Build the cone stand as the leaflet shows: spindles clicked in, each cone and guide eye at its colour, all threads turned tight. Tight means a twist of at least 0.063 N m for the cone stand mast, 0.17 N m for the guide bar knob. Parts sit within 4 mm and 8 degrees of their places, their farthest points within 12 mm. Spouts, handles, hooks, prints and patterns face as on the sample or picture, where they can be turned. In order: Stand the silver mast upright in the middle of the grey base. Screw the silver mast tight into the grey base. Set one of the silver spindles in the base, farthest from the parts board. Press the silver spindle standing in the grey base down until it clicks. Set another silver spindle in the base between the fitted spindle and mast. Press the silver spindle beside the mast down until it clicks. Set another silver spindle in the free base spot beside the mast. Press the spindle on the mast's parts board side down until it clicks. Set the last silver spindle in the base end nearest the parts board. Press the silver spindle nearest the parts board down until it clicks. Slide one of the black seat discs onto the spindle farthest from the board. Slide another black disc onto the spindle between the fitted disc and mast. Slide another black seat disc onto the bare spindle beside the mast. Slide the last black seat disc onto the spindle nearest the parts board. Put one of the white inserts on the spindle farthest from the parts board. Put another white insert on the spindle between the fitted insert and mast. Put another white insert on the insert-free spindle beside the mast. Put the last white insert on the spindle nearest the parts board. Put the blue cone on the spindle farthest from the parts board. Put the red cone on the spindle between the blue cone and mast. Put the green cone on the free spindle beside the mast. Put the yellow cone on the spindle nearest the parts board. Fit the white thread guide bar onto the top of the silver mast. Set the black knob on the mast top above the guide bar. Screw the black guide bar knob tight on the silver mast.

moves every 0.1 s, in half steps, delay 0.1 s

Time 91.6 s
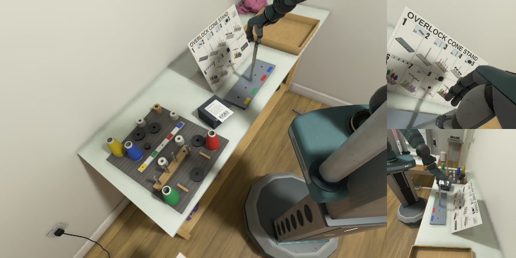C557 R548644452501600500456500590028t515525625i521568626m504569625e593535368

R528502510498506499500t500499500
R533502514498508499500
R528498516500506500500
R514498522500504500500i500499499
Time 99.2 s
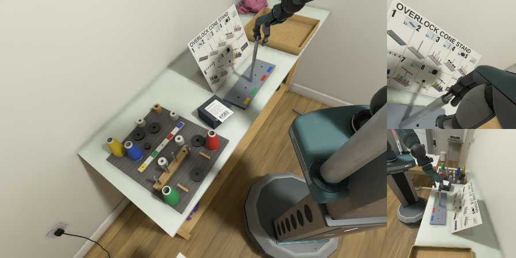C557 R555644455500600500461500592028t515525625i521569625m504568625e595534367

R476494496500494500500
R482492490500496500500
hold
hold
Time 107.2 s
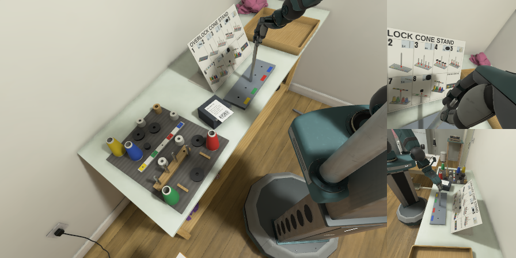C557 R551646454472596499497500600007t512536624i521557625m504559625e595535368

hold
hold
R500498500501498498500t507517494i499490496m501493497
R500498500500494494500t503506499i500497499m501498500
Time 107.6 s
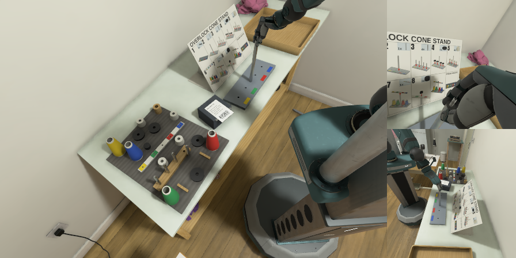C557 R551646454469595500500500600007t512536624i521558625m503559625e595535368

R500498500501492492500t500499500i500501500m500501500
R500498500500492494500t500499500
R500500500499494496500t500498500i500502500m500503500
Rm500502500
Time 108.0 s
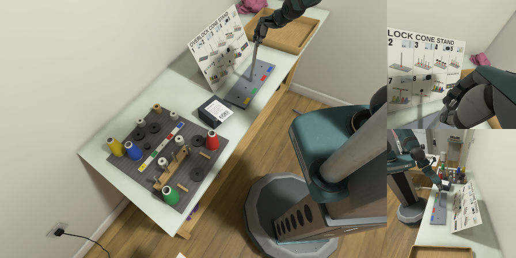C557 R551646455474596498494500600012t512533625i521560626m504561625e595535368

hold
Rt500495500i500505500m500504500
Rt501492500i500508500m500506500
Rt502493500
Rt502496500
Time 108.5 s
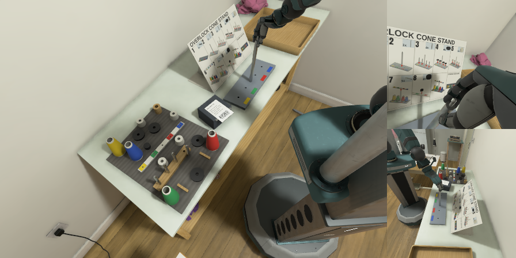C557 R551646455474597498494500600021t512529625i521564626m504565625e595535368

Rt502499500
hold
hold
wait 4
R500500500499494496500
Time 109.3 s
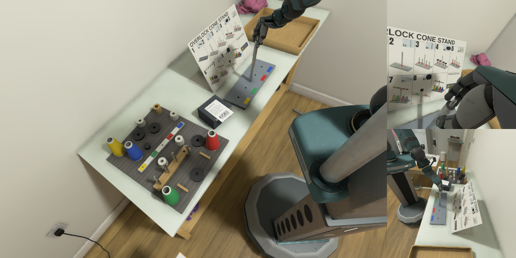C557 R551646454474597498493500600028t515525625i521569626m504568626e595535368

R498500499501488490500
R497498501503482486500
R496498501503478484500
R496500499504474482500
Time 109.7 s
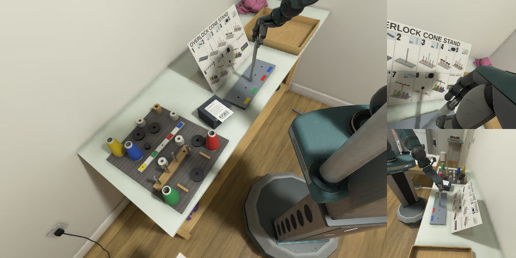C557 R551646455482598497483500599028t515525625i521569626m504568626e595535368

R496500499505474480500
R498498499504474482500
R498500499506474483500
R496500499508474484500
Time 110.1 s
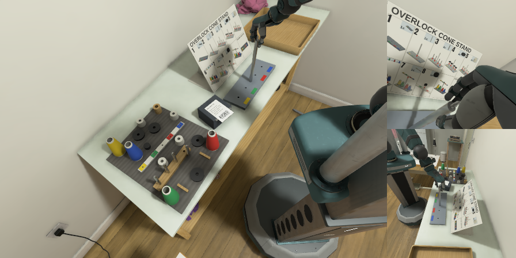C557 R551646454497600498464500593028t515525625i521569626m504568626e594535369

R496500499508474484500
R497500497508474484500
R497500497510474484500
R499500497512474485500
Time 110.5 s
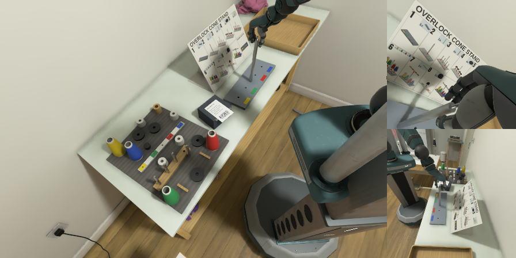C557 R551646454509599505446500584028t515525625i521569626m504568626e593536369

R499500497512474485500
R499500497511476487500
R499500497510478489500t500506500i500494500m500494500
R499500497510484491500
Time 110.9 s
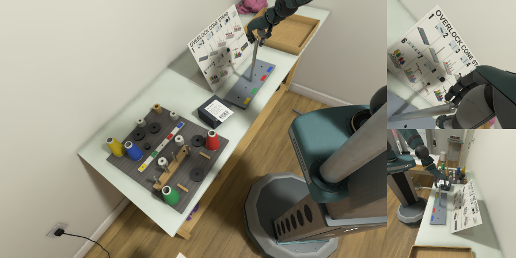C557 R551646454518597516431500573028t515525625i521568626m504568626e593535368

R499502497506488494500t500506500i500494500m500494500
R501502498503494497500t500506500i500494500m500494500
Rt500505500i500494500m500494500
Rt500505500i500493500m500494500
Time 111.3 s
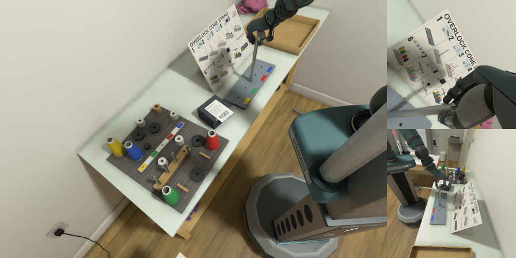C557 R551646454520595522426500567013t515533625i521561626m504560626e593535367

Rt500502499i500497499m500499499
R500500500t501510497i499493497m501497498
Rt502518493i499488495m501495497
Rt502523491i498485494m501492497
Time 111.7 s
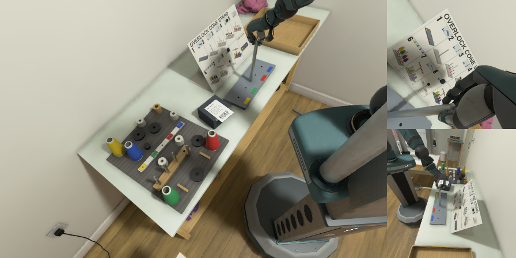C557 R551646454520596522426500568009t515534624i522559626m504558625e593535367

hold
R500498500497506503500i499485494
R501498503494512506500m500492496
R501498503490518509500
R501498503489522513500
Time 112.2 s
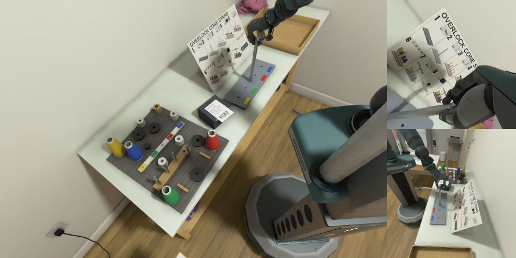C557 R551646454519596518429500571007t515535624i522558625m504558626e593535368

R503498503489524513500
R503496503488524515500
R503498503488526515500t505522492
R503498503490526516500
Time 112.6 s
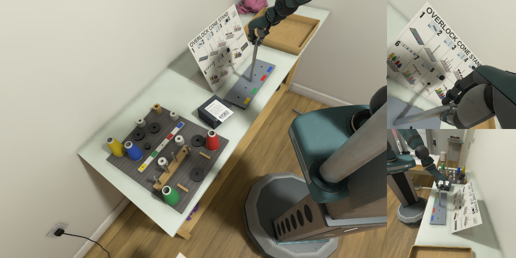C557 R551646454511599508443500582007t513535624i522556625m503558625e593536368

R503496503492526516500
R503498503492526516500t507522491
R504498501492526516500
R504498501494526517500t509522491i498489495
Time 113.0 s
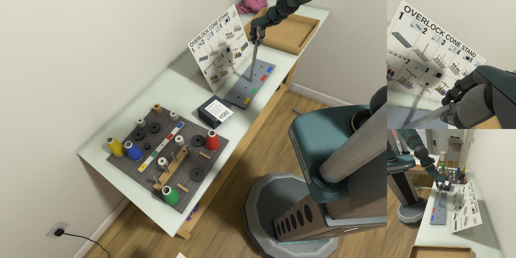C557 R551646454500600500460500591006t512535624i522556625m503558625e593536369

R504498501494526517500
R504498501495526520500
R504498501495526520500
R504498501495526520500
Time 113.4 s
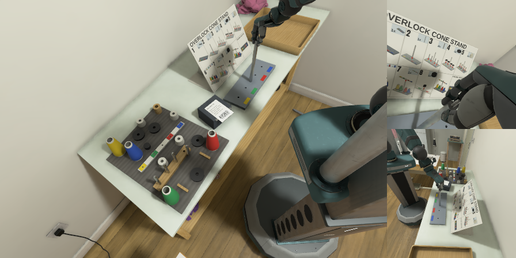C557 R551646454486599497478500598006t511536623i523556625m503559625e594535369

R504498501498524518500t512521492i498488495m501490496
R504498501499520516500
R504498501500516513500
R504498501501512511500
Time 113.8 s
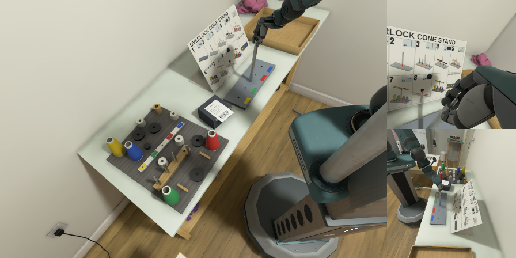C557 R551646454473596499495500600006t512536623i523555625m503560625e595535368

R502498501500508506500
hold
Rt512521492i497489495m501489495
hold
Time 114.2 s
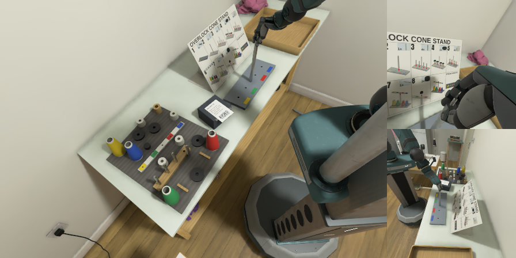C557 R551646454468595500500500600006t512536623i523555625m503560625e595535368

R502498501500500500500t510516495i498491497m501491497
R502498501499496496500t503506499i500497499m501497500
R504498499500492494500t492497500i502502500m500502501
R503498499500492494500t491496500
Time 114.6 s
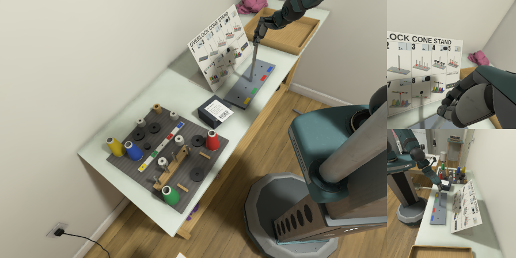C557 R551646455470595500498500600004t521538624i522555625m503559625e595535368

R501498498498492493500t491499500i501500500m500501500
R500500500499494496500t495499499i500501500m500502500
hold
Rt498500499m500501500
